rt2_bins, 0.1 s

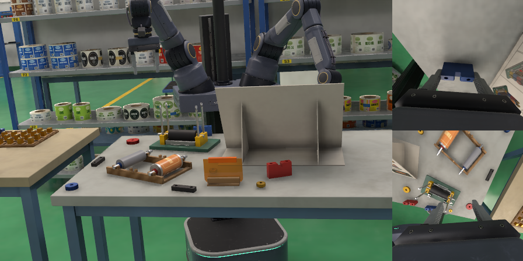R 428 -374 322, 0 0 -100, 1 -100 0, 70. L 476 201 38, -23 -39 -89, 86 -50 0, 75. Base. Camera 2252 -457 565, -96 13 -26, 15 98 -8

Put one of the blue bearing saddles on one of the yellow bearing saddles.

0 128 128 128 128 128 128 94 128 123 138 128 128 128 103 128 128 128
